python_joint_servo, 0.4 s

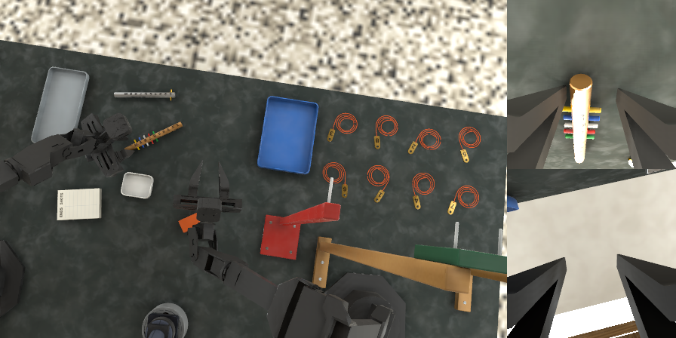R joints 73 30 108 -100 70 147, 382 -75 105, 99 5 -14, -3 99 16, 36. L joints 37 22 107 17 27 -34, 430 153 16, 26 -36 -89, 84 53 3, 36. Camera 247 -185 965, 16 1 -99, 9 -100 0
right.servo_j([1.267, 0.526, 1.886, -1.744, 1.226, 2.573])
right.gripper.move(0.036)
left.servo_j([0.654, 0.376, 1.868, 0.295, 0.471, -0.594])
left.gripper.move(0.036)

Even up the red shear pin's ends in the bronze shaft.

left.servo_j([0.659, 0.297, 1.849, 0.258, 0.579, -0.544])
